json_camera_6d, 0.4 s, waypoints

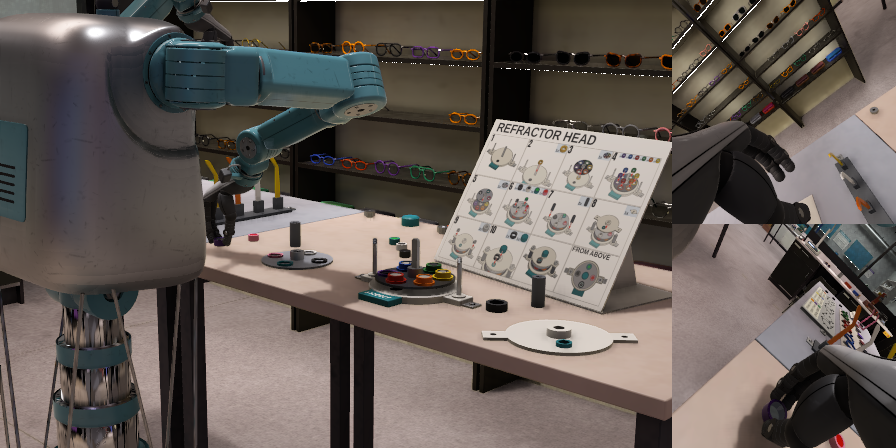R -227 26 2026, -1 98 21, -69 -16 70, 20, tips 15 29 125, 24 64 126, 6 65 125. L -265 -338 2290, 0 98 21, -58 17 -80, 36, tips 15 -21 125, 24 -72 125, 6 -73 125. Base. Camera 1340, 0 -98 -21
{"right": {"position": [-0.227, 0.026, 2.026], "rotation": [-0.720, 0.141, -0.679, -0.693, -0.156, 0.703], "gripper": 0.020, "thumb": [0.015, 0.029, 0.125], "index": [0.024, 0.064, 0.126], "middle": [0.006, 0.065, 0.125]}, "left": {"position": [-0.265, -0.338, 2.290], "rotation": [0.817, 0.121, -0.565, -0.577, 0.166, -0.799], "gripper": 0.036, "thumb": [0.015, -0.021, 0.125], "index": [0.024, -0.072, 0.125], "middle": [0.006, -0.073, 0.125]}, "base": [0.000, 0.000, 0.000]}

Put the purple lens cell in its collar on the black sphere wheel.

{"right": {"position": [-0.178, 0.002, 1.980], "rotation": [-0.720, 0.141, -0.679, -0.693, -0.155, 0.704], "gripper": 0.006, "thumb": [0.016, 0.038, 0.123], "index": [0.023, 0.059, 0.124], "middle": [0.006, 0.061, 0.124]}, "left": {"position": [-0.266, -0.338, 2.290], "rotation": [0.817, 0.121, -0.564, -0.577, 0.166, -0.800], "gripper": 0.036, "thumb": [0.015, -0.021, 0.125], "index": [0.024, -0.073, 0.125], "middle": [0.006, -0.072, 0.125]}, "base": [0.000, 0.000, 0.000]}
